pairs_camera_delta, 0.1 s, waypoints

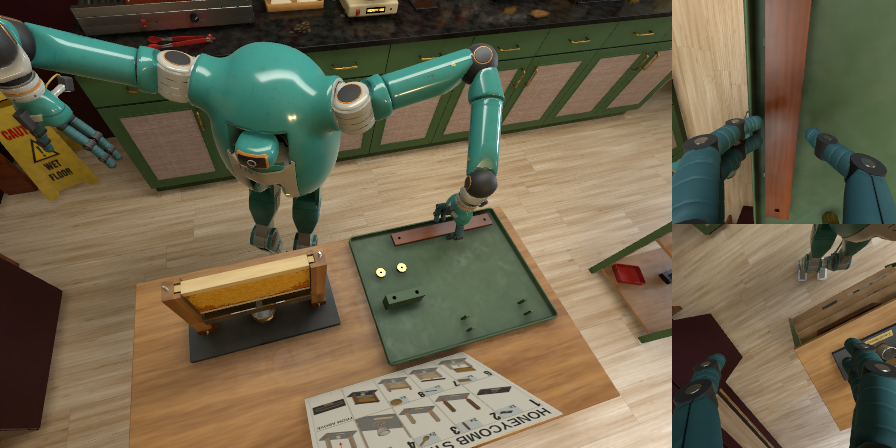R -542 -152 688, -5 52 85, 98 18 -5, 126, tips 0 -75 146, 12 74 147, -12 74 147. L 336 9 1005, -8 46 88, 26 87 -43, 46, tips 0 32 146, 12 -31 147, -12 -31 147. Base. Camera 1742, 6 -53 -85

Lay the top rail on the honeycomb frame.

R: position x=+0 y=+0 z=+0 rotation rx=-0.2 ry=-0.1 rz=+0.0 index index_x=+0 index_y=+0 index_z=+0 middle middle_x=+0 middle_y=+0 middle_z=+0 | L: position x=-1 y=+8 z=+12 grip=-1 thumb thumb_x=+0 thumb_y=+0 thumb_z=+0 index index_x=+0 index_y=+1 index_z=+0 middle middle_x=+0 middle_y=+1 middle_z=+0 | base forward=-1 left=+0 turn_left=+0.0
